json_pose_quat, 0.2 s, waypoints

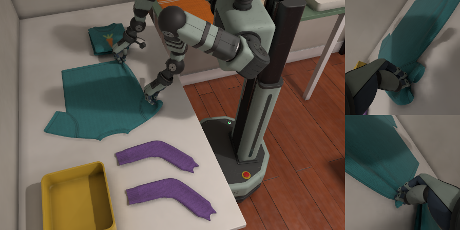R 525 -187 14, 0 -1 -100, 99 17 0, 0, tips 12 34 105, 18 43 106, 3 41 105, -11 38 102. L 403 78 14, 0 -1 -100, -99 -16 0, 0, tips 12 -31 105, 18 -42 105, 3 -40 105, -10 -38 103. Base. Camera 440 999 1001, -9 -64 -76, -99 13 0
{"right": {"position": [0.525, -0.187, 0.014], "rotation": [0.002, 0.646, 0.764, -0.002], "gripper": 0.000, "thumb": [0.012, 0.034, 0.105], "index": [0.018, 0.043, 0.106], "middle": [0.003, 0.041, 0.105], "ring": [-0.011, 0.038, 0.102]}, "left": {"position": [0.403, 0.078, 0.014], "rotation": [0.004, 0.761, -0.649, 0.003], "gripper": 0.000, "thumb": [0.012, -0.031, 0.105], "index": [0.018, -0.042, 0.105], "middle": [0.003, -0.040, 0.105], "ring": [-0.010, -0.038, 0.103]}, "base": [0.000, 0.000, 0.000]}

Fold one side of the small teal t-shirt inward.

{"right": {"position": [0.524, -0.187, 0.019], "rotation": [0.001, 0.646, 0.764, -0.004], "thumb": [0.019, 0.076, 0.076], "index": [0.015, 0.017, 0.091], "middle": [0.005, 0.028, 0.097], "ring": [-0.010, 0.038, 0.102]}, "left": {"position": [0.404, 0.079, 0.022], "rotation": [0.004, 0.761, -0.648, 0.002], "thumb": [0.019, -0.074, 0.076], "index": [0.014, -0.016, 0.089], "middle": [0.005, -0.027, 0.097]}}
